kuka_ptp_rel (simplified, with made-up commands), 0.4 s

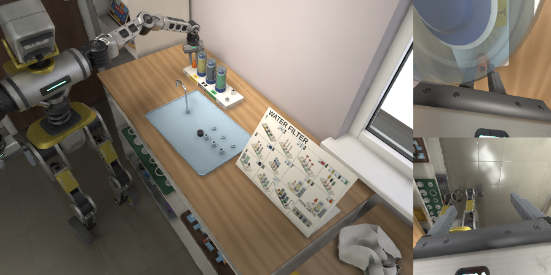R joints -12 112 32 132 -61 89 -129, 288 -283 298, 0 0 -100, 0 -100 0, 110. L joints 82 104 -125 39 -53 66 -109, 51 778 69, 0 0 -100, -57 -82 0, 24. Torso joints 452. Base. Camera 1129 -305 1111, -45 50 -74, 74 67 0

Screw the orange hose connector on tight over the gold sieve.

R: PTP_REL {A1 -0.05, A2 0.09, A3 0.02, A4 -0.06, A5 0.04, A6 -0.04, A7 -0.03}
L: PTP_REL {A1 -5.13, A2 -0.01, A3 2.01, A4 1.45, A5 2.97, A6 -1.11, A7 45.46}
